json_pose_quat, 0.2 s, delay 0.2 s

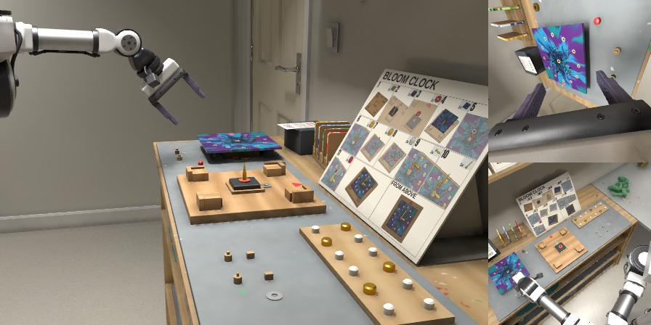R 798 236 972, 63 -20 -74, -68 30 -67, 88. Base. Camera 42 -823 1182, 65 71 -27, 74 -67 0
{"arm": {"position": [0.798, 0.236, 0.972], "rotation": [0.221, -0.522, 0.775, -0.281], "gripper": 0.088}, "base": [0.000, 0.000, 0.000]}

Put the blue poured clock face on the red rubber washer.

{"arm": {"position": [0.812, 0.247, 0.952], "rotation": [0.354, -0.467, 0.673, -0.451]}}
